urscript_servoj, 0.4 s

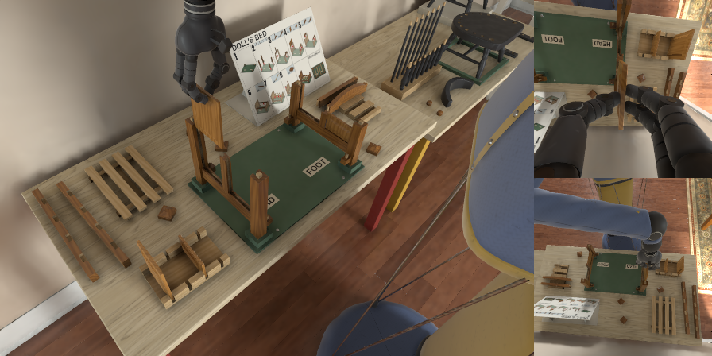R joints 103 27 -110 107 -69 5 101, 733 -48 1168, 4 8 -100, 37 92 8, 2, tips 0 -14 176, 15 11 178, -15 11 178. Torso joints 939. Base. Camera 317 528 1694, 26 -59 -77, -91 -42 2
servoj([1.7923, 0.4735, -1.9195, 1.8709, -1.1985, 0.0889, 1.7701])
rq_move(252)
set_thumb([0.000, -0.014, 0.176])
set_index([0.015, 0.011, 0.178])
set_middle([-0.015, 0.011, 0.178])
set_torso([0.939])
set_base([0.000, 0.000, 0.0000])

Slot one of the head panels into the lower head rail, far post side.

servoj([1.7798, 0.4728, -1.9232, 1.8658, -1.1924, 0.0776, 1.7648])
rq_move(255)
set_thumb([0.000, 0.009, 0.165])
set_index([0.015, -0.007, 0.169])
set_middle([-0.015, -0.007, 0.169])
set_base([0.000, 0.000, 0.0001])
